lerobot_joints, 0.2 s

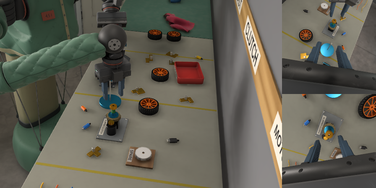R joints 81 47 -65 100 -93 109 74, 799 -280 991, 0 0 -100, 40 92 0, 46. L joints 103 29 -86 123 -112 67 60, 662 -130 1079, 52 -47 -72, -67 -75 0, 40. Torso joints 537. Camera 1427 -953 1646, -49 65 -58, 78 63 4
{"right_j1.pos": 81.5, "right_j2.pos": 47.5, "right_j3.pos": -65.0, "right_j4.pos": 99.8, "right_j5.pos": -93.3, "right_j6.pos": 109.0, "right_j7.pos": 73.7, "right_grip.pos": 42, "left_j1.pos": 103.2, "left_j2.pos": 28.5, "left_j3.pos": -85.8, "left_j4.pos": 122.7, "left_j5.pos": -112.2, "left_j6.pos": 67.1, "left_j7.pos": 60.2, "left_grip.pos": 37, "t1.pos": 537.3}

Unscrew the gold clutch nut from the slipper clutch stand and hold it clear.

{"right_j1.pos": 83.2, "right_j2.pos": 48.7, "right_j3.pos": -70.1, "right_j4.pos": 100.2, "right_j5.pos": -92.4, "right_j6.pos": 104.9, "right_j7.pos": 81.6, "right_grip.pos": 42, "left_j1.pos": 103.3, "left_j2.pos": 28.5, "left_j3.pos": -85.8, "left_j4.pos": 122.7, "left_j5.pos": -112.1, "left_j6.pos": 67.1, "left_j7.pos": 60.2, "left_grip.pos": 37, "t1.pos": 536.2}
